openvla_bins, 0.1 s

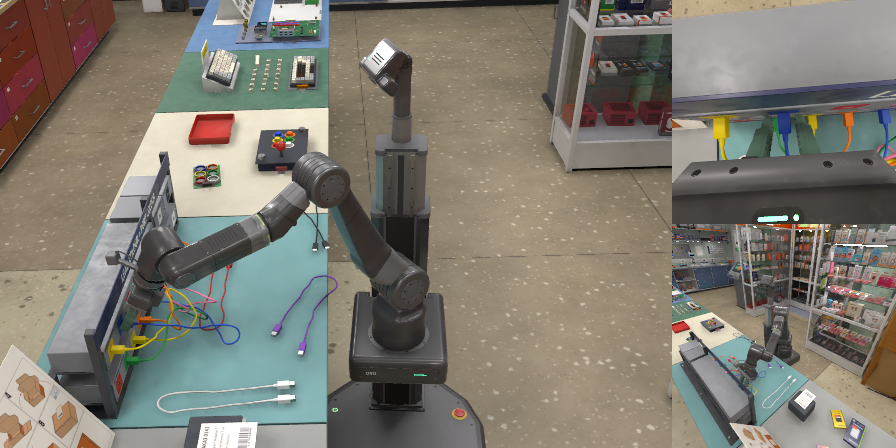R -467 216 1660, -47 74 48, -1 -55 84, 28. Base. Camera 1228, -3 -84 -54

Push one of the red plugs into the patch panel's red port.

131 123 125 128 127 129 76 128 128 128
